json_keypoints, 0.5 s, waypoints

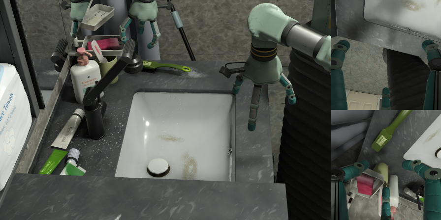R 426 -550 973, 15 -16 -98, 70 71 -1, 73, tips 0 -45 146, 38 22 146, -38 22 146. L 452 -6 1046, 0 0 -100, 0 -100 0, 142, tips 0 82 147, 71 -41 147, -71 -41 147. Camera 1240 669 1909, -45 -61 -65, -77 63 -6
{"right": {"points": [407.6, -530.8, 1089.6, 393.1, -583.2, 973.1, 458.0, -517.3, 972.1], "thumb": [0.0, -44.7, 146.5], "index": [37.8, 21.8, 146.2], "middle": [-38.4, 22.3, 146.2]}, "left": {"points": [452.7, -6.0, 1165.7, 452.5, -86.8, 1045.6, 452.4, 75.3, 1045.9], "thumb": [0.0, 82.0, 146.6], "index": [71.1, -41.1, 146.5], "middle": [-71.1, -41.0, 146.5]}}

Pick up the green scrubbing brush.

{"right": {"points": [394.5, -556.0, 1031.6, 387.4, -610.2, 914.9, 403.9, -518.0, 908.8], "thumb": [0.0, -45.0, 146.5], "index": [38.6, 22.2, 146.2], "middle": [-39.4, 23.0, 146.1]}, "left": {"points": [452.7, -5.9, 1165.7, 452.4, -86.7, 1045.6, 452.4, 75.4, 1045.9]}}
